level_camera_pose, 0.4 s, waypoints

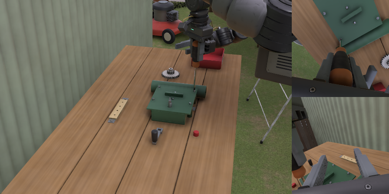R 140 530 1320, -84 0 -55, -55 -1 84, 54. L 181 520 1225, 2 100 1, -51 0 86, 29. Base. Camera 721, -1 49 87, 100 1 0
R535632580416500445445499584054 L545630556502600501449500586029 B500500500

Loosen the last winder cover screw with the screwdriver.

L545630556500600503403499526000
